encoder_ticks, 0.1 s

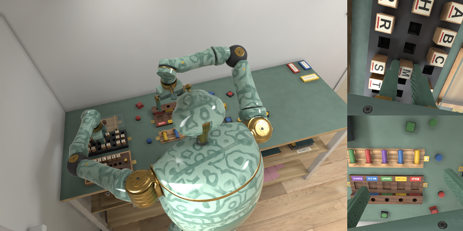R joints 132 19 -96 102 -93 107 -133, 410 -37 319, 0 0 -100, 0 100 0, 110. L joints 85 42 -85 69 111 -98 -47, 593 326 45, 1 1 -100, 97 -24 1, 18. Torso joints 282. Base. Camera -276 251 1140, 58 -25 -77, -46 -88 -6
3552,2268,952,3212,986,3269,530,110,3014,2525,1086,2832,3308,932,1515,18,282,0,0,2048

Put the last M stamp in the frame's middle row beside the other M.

3552,2268,952,3212,986,3269,530,110,3029,2532,1088,2846,3323,912,1530,12,282,0,0,2048
